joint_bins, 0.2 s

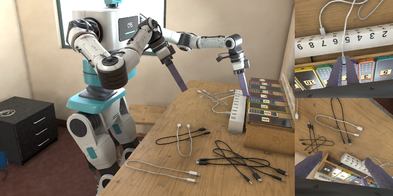R joints 70 39 -64 137 57 -101 61, 422 -104 224, 51 14 -85, -39 92 -8, 128. L joints 68 22 -58 63 50 -83 33, 673 194 115, 34 0 -94, -1 100 0, 11. Torso joints 355. Base. Camera 663 -1071 557, -35 86 -37, 93 37 0

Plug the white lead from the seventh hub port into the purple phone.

128 128 128 128 128 128 128 255 128 129 128 130 128 128 129 59 128 128 128 128
